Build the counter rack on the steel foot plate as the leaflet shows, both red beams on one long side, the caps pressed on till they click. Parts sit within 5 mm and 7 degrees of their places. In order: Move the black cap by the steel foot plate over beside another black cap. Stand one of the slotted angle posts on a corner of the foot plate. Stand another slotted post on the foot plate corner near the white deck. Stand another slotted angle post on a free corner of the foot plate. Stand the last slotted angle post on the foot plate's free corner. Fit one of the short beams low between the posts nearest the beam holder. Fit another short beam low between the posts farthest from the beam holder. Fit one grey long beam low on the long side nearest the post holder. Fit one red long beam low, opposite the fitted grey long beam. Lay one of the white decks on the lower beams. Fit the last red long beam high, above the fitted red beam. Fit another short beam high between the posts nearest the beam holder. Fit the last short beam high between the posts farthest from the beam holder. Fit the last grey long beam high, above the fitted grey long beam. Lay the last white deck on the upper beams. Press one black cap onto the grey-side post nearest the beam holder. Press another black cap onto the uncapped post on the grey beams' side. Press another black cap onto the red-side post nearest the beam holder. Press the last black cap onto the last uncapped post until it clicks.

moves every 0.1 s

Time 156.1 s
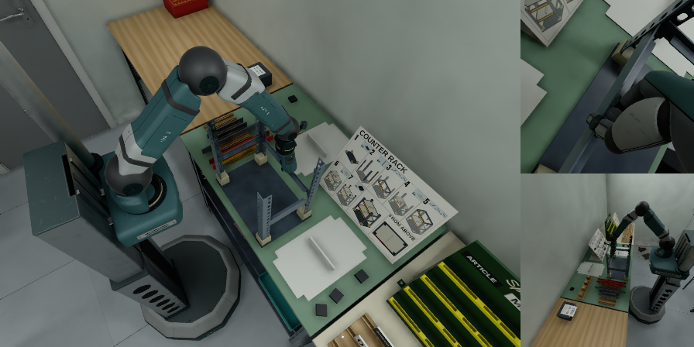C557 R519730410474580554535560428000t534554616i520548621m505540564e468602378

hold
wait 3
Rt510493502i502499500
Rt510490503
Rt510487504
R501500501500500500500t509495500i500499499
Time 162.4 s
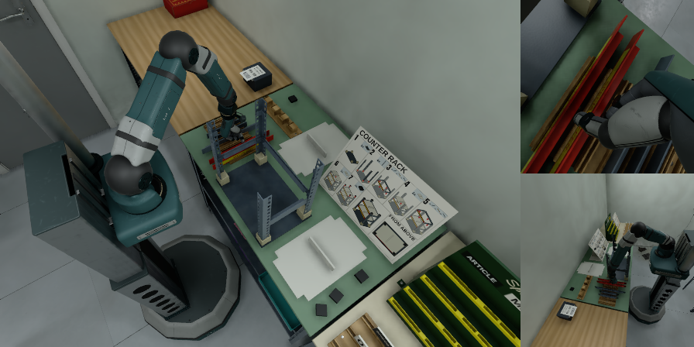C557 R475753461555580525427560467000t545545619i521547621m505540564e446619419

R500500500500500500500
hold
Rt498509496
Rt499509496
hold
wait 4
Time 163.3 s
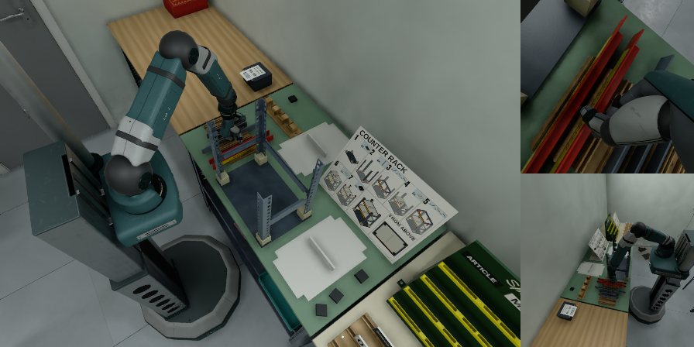C557 R475753461555580525427560467000t544554615i521547621m505540564e446619419

hold
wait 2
R500503500
R500507500
R500512500
R499516501
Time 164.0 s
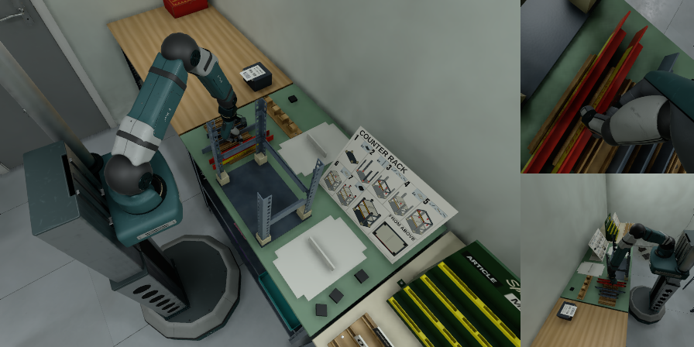C557 R475757461555580525427560467000t544554615i521547621m505540564e446621420

R499516501
R500515500
R500511499
R500507498
R500503498
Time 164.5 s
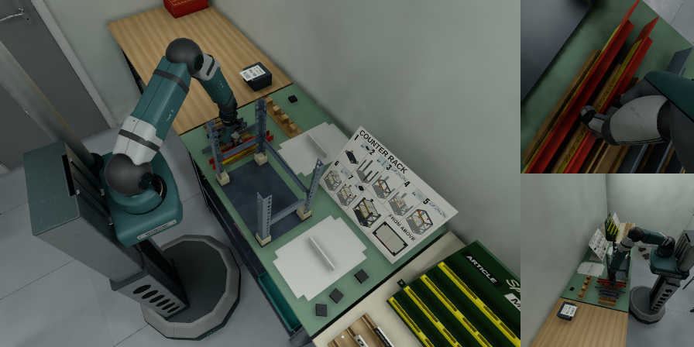C557 R475763461555580525427560467000t544554615i521547621m505540564e447626423

hold
hold
hold
R500500500
hold
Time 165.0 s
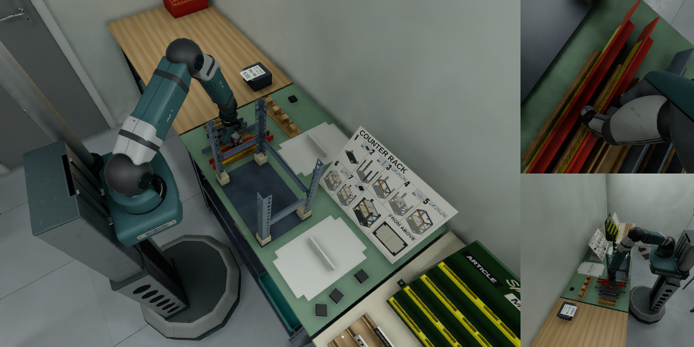C557 R475763461555580525427560467000t544554615i521547621m505540564e447626423

Rt483501502
hold
Rt484501501
Rt481502499i500501501
Rt481500500
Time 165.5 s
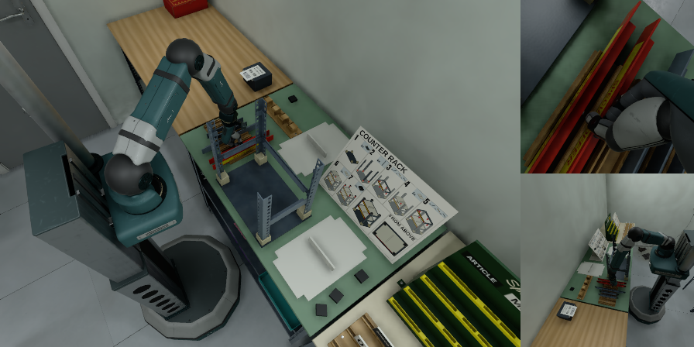C557 R475763461555580525427560467000t534553617i520547621m505540564e447626423

Rt481501499i501502501
R500500502t482503498
Rt482504498i502503501
Rt484504499i502504501
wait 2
R501495499
R501489498
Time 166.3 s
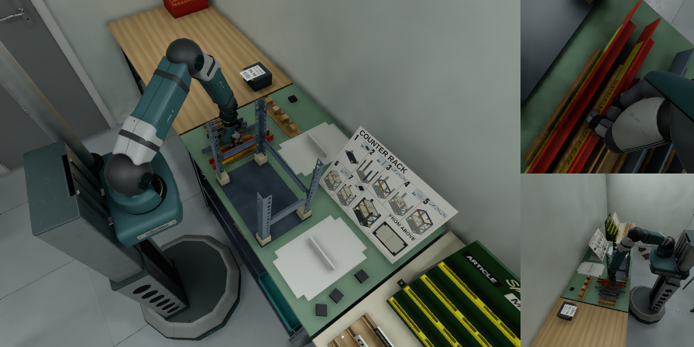C557 R475763461555580525427560467000t534554616i521548621m505540564e447626423

R501479497
R501468498
R500457498500501500500
R498447499500503500500
R496439498500506500500
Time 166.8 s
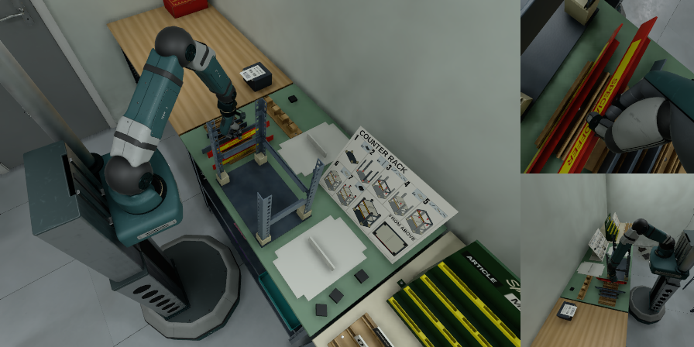C557 R475745460555580524427561469000t534554616i521548621m505540564e444612415

R496434497501507500500
R496432496501507499500
R496431496501508500500
R495431497501509500500
R496431496501509500500
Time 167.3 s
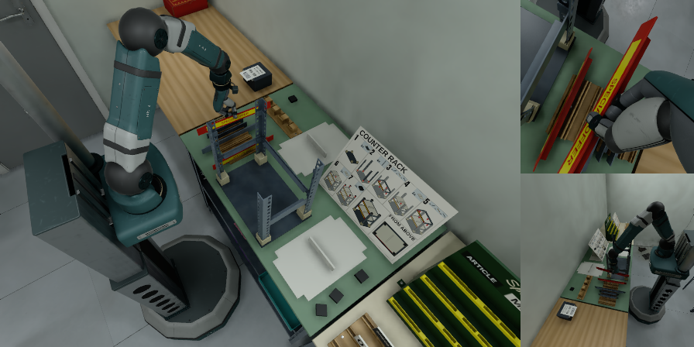C557 R473710458559579518424562480000t534554616i521548621m505540564e434592397

R497431494501510500500
R498432492501512500500
R501435487501515500500
R504439481501517500500
R507453475501520500500
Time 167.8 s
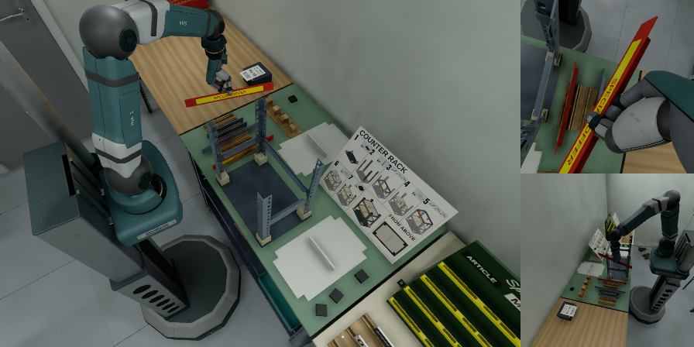C557 R473676451562578506422562500000t534554616i521549621m505540564e426582379

R511471470500522501500
R517491464500526501500
R521508458500529501500
R522524454499531502500
R522535454499531502500
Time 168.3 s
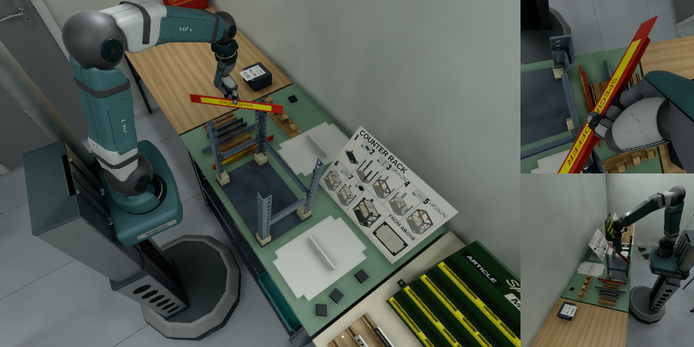C557 R482673431556579477430561537000t534554616i521549621m505540564e425580370

R521544457499530502500
R519549459499528501500
R516552460499526501500
R513552460499524501500
R510551459499520501500
